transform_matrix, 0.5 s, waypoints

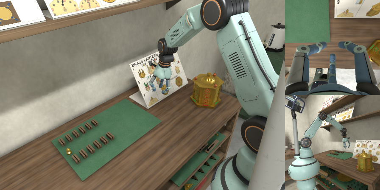R 538 -130 1003, 17 3 -98, -50 -86 -11, 37, tips 0 -27 146, 23 13 147, -23 14 146. Base. Camera -62 533 1587, 61 -55 -57, -69 -72 -5
matrix: 0.849 -0.499 0.171 0.538 -0.511 -0.859 0.030 -0.130 0.132 -0.113 -0.985 1.003; gripper: 0.037; thumb: 0.000 -0.027 0.146; index: 0.023 0.013 0.147; middle: -0.023 0.014 0.146
base: 0.000 0.000 0.000

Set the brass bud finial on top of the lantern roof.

matrix: 0.964 -0.046 0.260 0.587 -0.062 -0.997 0.052 0.061 0.257 -0.066 -0.964 0.969
